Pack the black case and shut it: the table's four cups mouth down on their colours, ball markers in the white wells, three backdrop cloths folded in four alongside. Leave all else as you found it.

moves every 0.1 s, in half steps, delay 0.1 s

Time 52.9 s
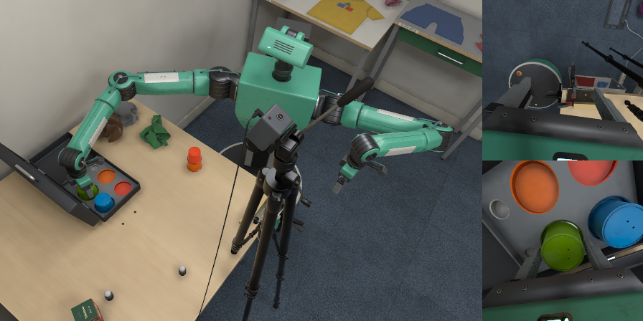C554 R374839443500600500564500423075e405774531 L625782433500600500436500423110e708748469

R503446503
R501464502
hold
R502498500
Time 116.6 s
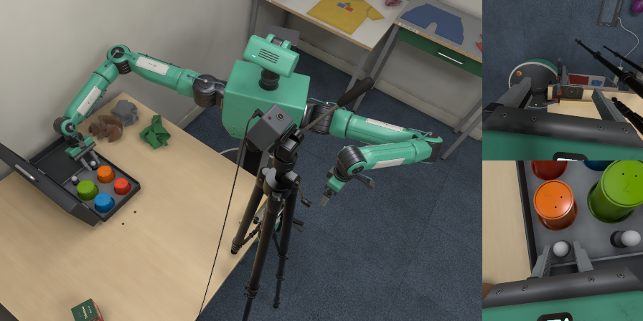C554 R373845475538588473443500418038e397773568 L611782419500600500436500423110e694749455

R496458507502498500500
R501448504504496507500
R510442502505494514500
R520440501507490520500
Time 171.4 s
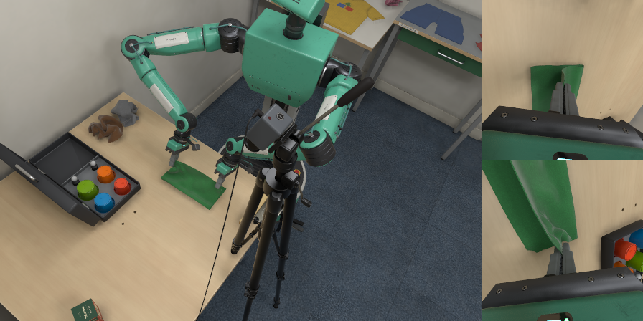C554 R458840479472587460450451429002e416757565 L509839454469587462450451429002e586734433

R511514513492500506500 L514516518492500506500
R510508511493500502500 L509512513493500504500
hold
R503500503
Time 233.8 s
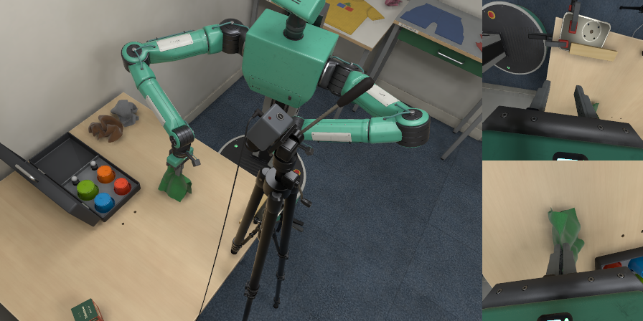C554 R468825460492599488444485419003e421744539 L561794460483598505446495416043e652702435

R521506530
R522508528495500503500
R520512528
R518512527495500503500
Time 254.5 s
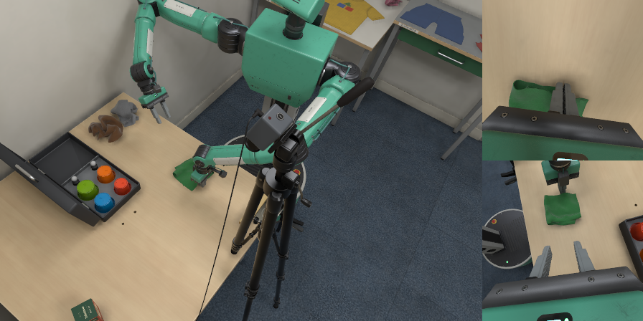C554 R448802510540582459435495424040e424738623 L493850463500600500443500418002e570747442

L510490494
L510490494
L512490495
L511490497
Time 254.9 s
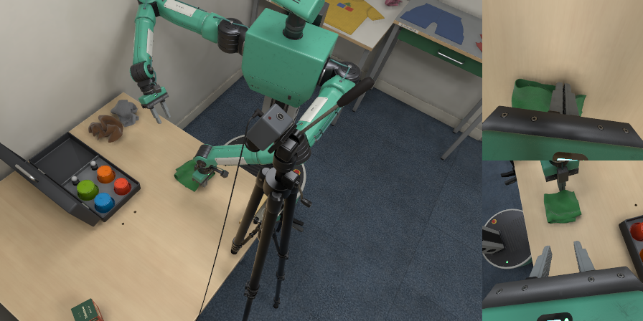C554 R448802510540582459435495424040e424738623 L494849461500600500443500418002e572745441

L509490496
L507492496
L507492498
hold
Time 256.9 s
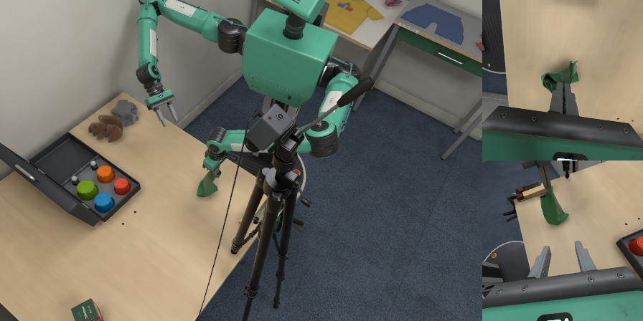C554 R456796501546564438422495437043e425738625 L505811455500600500442500418002e589719434

R518490486490506491500 L509430498500504500500
R516488487490506491500 L506430500
R516488487490508491500 L506430500500502500500
R516488487490508491500 L506428500500502500500
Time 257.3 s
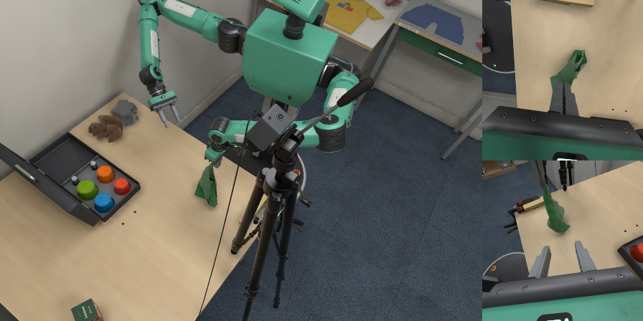C554 R459794498546556431419495442043e425738625 L506797455500600500441500419002e593712434

R518488486490508491500 L506428501500504500500e513462507
R518488486490508491500 L506430501500504500500
R518488486490508491500 L504428499500504500500
R516488487490506491500 L504428499
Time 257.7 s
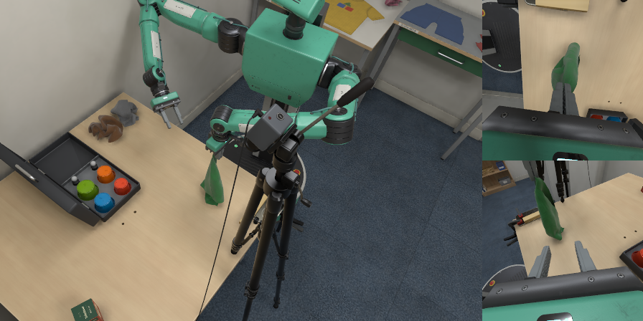C554 R462792495546548425416497447043e424738624 L507782455500600500438500421002e596704435

R516488487490506491500 L506428500500502500500
R516488487490508491500 L506428500500504500500
R517488488490508491500 L506430501
R516488487492508492500 L506432500500502500500
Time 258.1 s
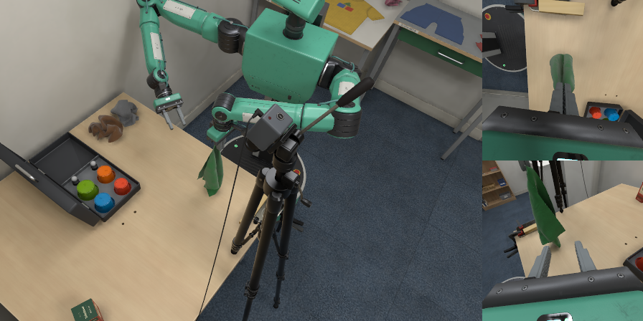C554 R465790492545539420413499451043e424739623 L507767455500600500437500422002e599698437

R513488489493506494500 L506442501500502500500e506474510
R510492492495504497500 L504456499500502500500e504478509
R507494496497502497500 L504476501
R504496499
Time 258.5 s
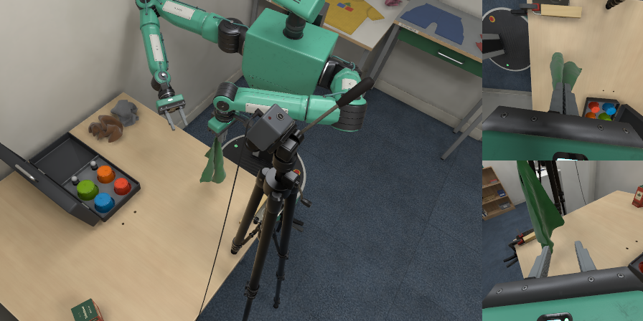C554 R467789490543535417411500454043e423739621 L508758455500600500436500423002e600694438

hold
hold
hold
hold
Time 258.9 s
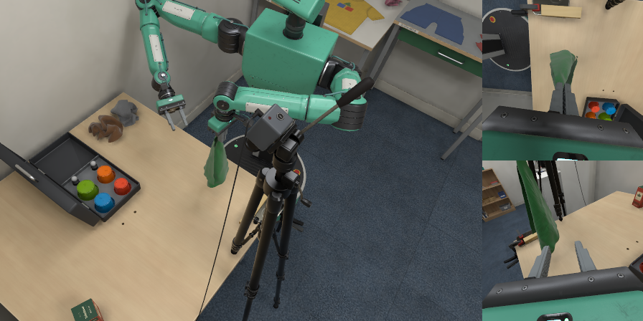C554 R467789490543534417411500454043e423739621 L508758455500600500436500423002e600694438

hold
hold
hold
hold
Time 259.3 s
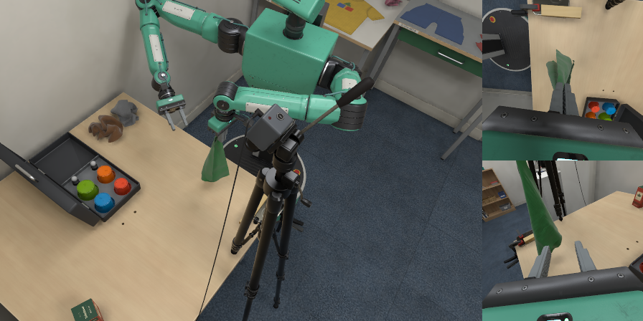C554 R467789490543534417411500454043e423739621 L508758455500600500436500423002e600694438

hold
hold
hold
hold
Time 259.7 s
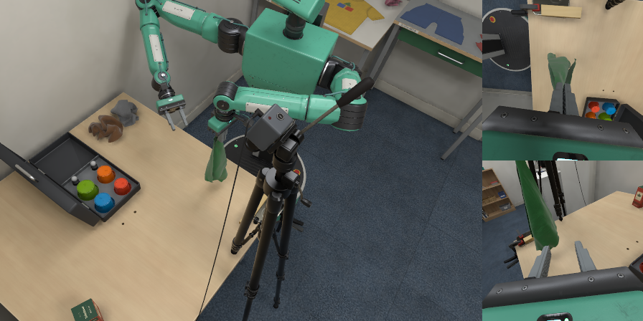C554 R467789490543534417411500454043e423739621 L508758455500600500436500423002e600694438

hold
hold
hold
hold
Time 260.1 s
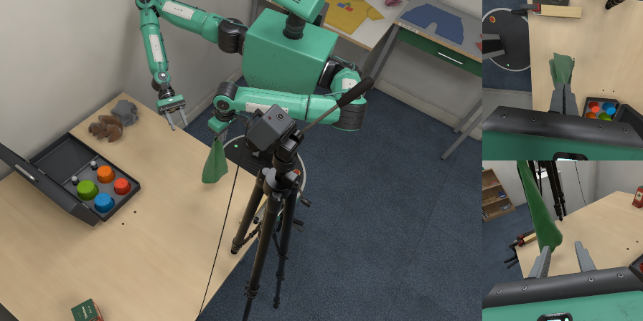C554 R467789490543534417411500454043e423739621 L508758455500600500436500423002e600694438

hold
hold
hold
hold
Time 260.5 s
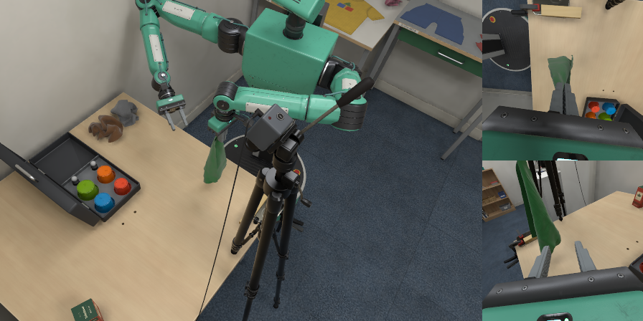C554 R467789490543534417411500454043e423739621 L508758455500600500436500423002e600694438

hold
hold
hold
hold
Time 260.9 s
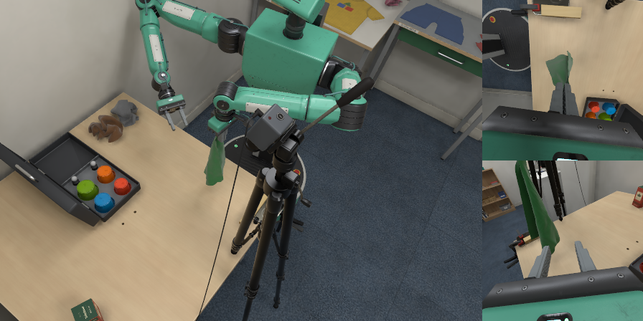C554 R467789490543534417411500454043e423739621 L508758455500600500436500423002e600694438

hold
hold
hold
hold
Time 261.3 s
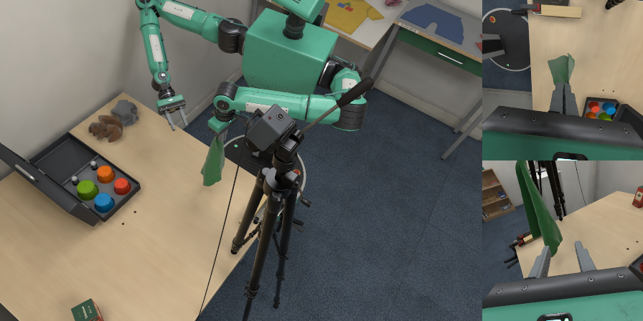C554 R467789490543534417411500454043e423739621 L508758455500600500436500423002e600694438

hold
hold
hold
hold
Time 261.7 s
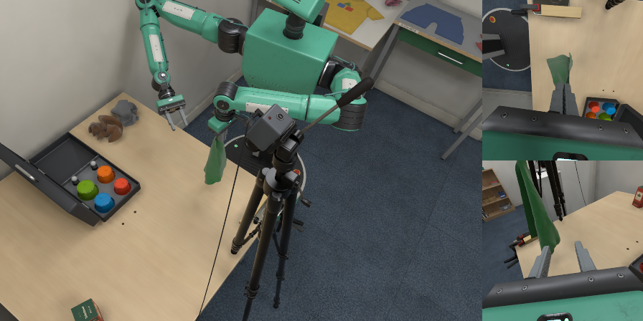C554 R467789490543534417411500454043e423739621 L508758455500600500436500423002e600694438

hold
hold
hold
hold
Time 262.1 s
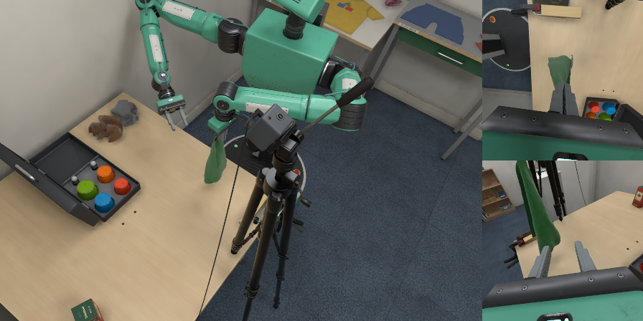C554 R467789490543534417411500454043e423739621 L508758455500600500436500423002e600694438

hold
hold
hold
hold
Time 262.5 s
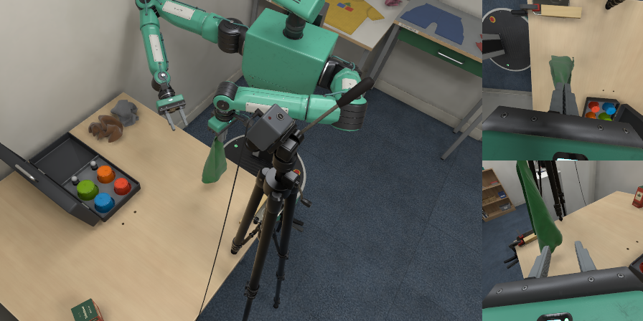C554 R467789490543534417411500454043e423739621 L508758455500600500436500423002e600694438

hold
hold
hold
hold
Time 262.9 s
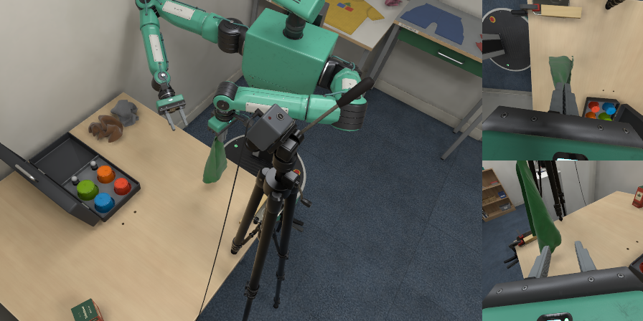C554 R467789490543534417411500454043e423739621 L508758455500600500436500423002e600694438

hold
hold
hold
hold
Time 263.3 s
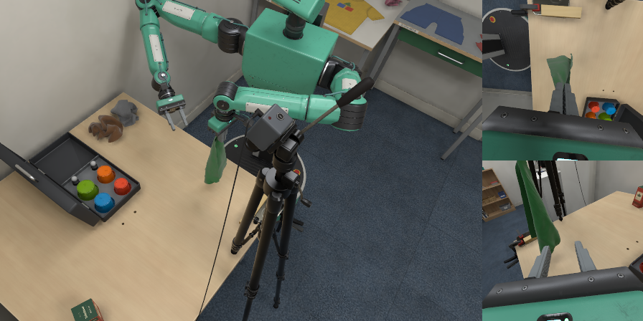C554 R467789490543534417411500454043e423739621 L508758455500600500436500423002e600694438

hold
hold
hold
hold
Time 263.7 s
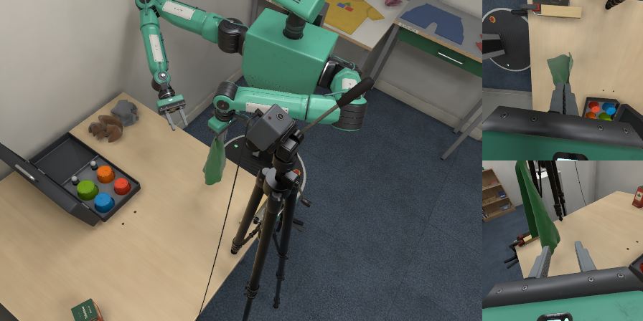C554 R467789490543534417411500454043e423739621 L508758455500600500436500423002e600694438

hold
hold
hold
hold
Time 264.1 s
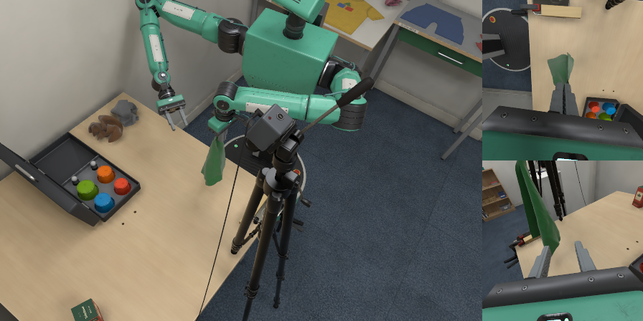C554 R467789490543534417411500454043e423739621 L508758455500600500436500423002e600694438

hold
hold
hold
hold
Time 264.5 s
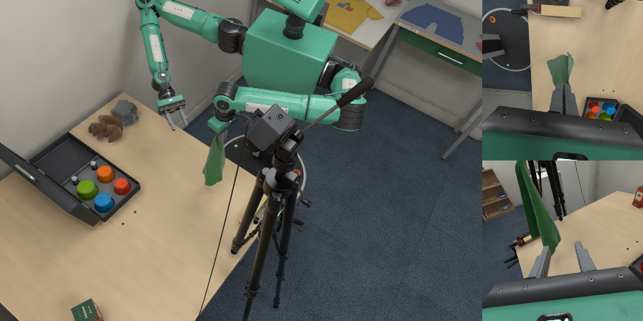C554 R467789490543534417411500454043e423739621 L508758455500600500436500423002e600694438

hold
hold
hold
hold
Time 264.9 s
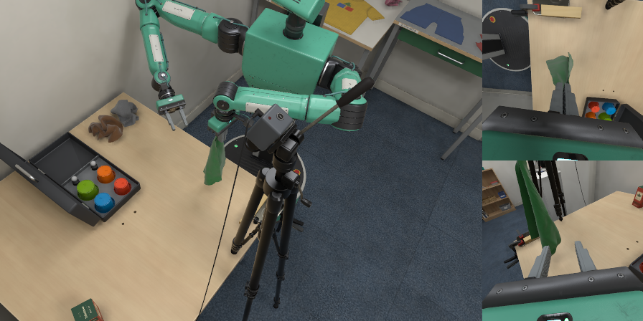C554 R467789490543534417411500454043e423739621 L508758455500600500436500423002e600694438

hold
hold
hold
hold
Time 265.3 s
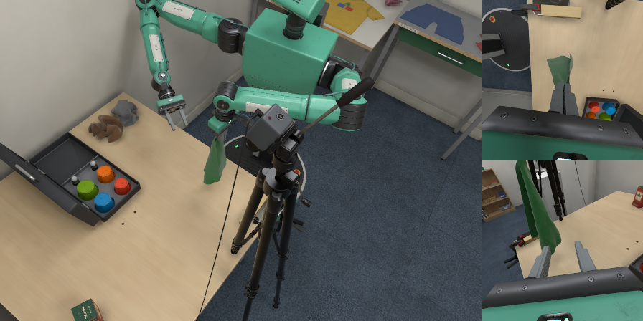C554 R467789490543534417411500454043e423739621 L508758455500600500436500423002e600694438

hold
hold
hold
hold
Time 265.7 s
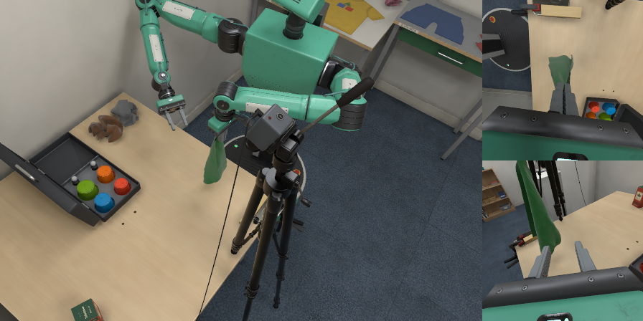C554 R467789490543534417411500454043e423739621 L508758455500600500436500423002e600694438

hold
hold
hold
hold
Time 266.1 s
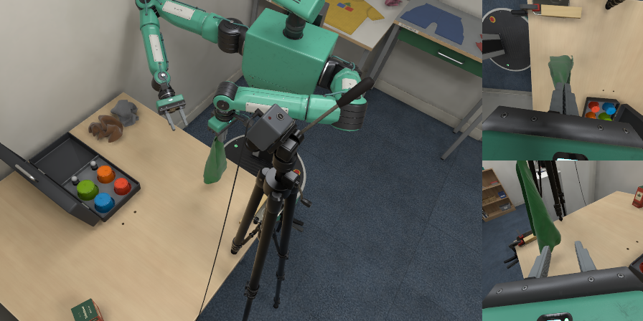C554 R467789490543534417411500454043e423739621 L508758455500600500436500423002e600694438

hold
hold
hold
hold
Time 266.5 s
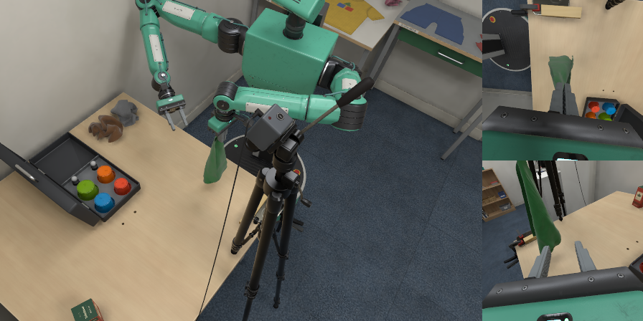C554 R467789490543534417411500454043e423739621 L508758455500600500436500423002e600694438

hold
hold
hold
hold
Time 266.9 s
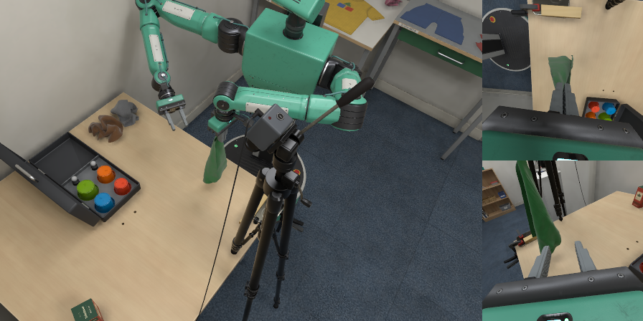C554 R467789490543534417411500454043e423739621 L508758455500600500436500423002e600694438

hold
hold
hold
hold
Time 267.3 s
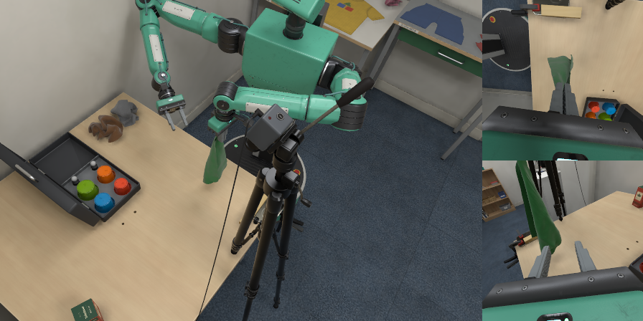C554 R467789490543534417411500454043e423739621 L508758455500600500436500423002e600694438

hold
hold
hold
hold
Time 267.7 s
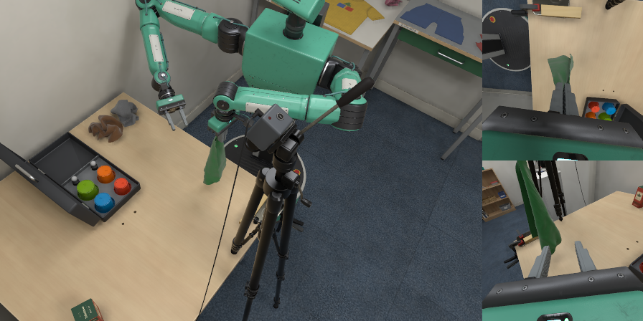C554 R467789490543534417411500454043e423739621 L508758455500600500436500423002e600694438

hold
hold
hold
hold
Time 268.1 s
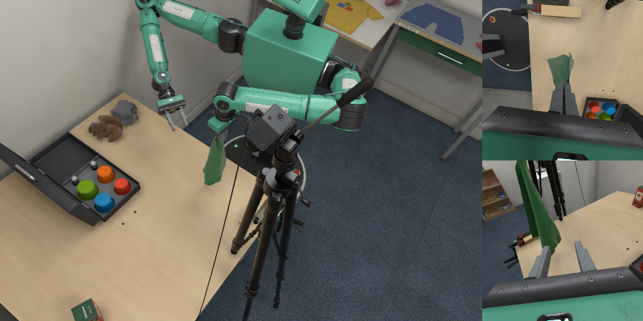C554 R467789490543534417411500454043e423739621 L508758455500600500436500423002e600694438

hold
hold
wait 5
R508502500 L501498502500496502500
R513504497 L500496502500490502500
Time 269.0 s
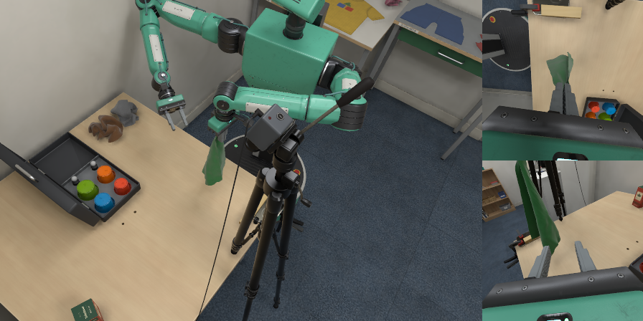C554 R467789490543534417411500454043e423739621 L508758455500600500436500423002e600694438

R520508493498500501500 L498494501500482500500
R523510491 L494492500500478500500
R525510490498498500500 L494492500500478500500
R525510490498498500497 L494492500500478500500
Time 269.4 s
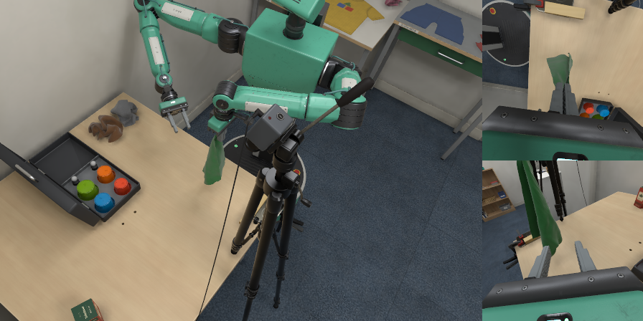C554 R470791488543534416411500454043e421740617 L507757455500600500447500415002e599692440

R523512491 L496494501500476500500
R525512492 L494494500500476500500
R525514492498498500500 L494492500500476500500
R527514490 L494492500500476500500
